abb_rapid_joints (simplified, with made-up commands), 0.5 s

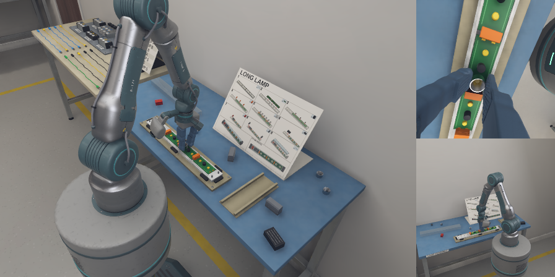R joints -15 24 135 4 27 -75, 366 96 47, -12 0 -99, -99 7 12, 23. Torso joints 200. Base. Camera -191 -643 853, 53 56 -64, 73 -68 1
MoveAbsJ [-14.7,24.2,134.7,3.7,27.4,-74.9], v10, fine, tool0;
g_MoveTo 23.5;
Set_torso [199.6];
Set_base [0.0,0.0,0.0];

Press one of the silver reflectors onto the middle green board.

MoveAbsJ [-14.8,25.9,134.5,4.0,26.1,-75.2], v20, fine, tool0;
g_MoveTo 0.0;
Set_base [0.1,0.0,0.0];
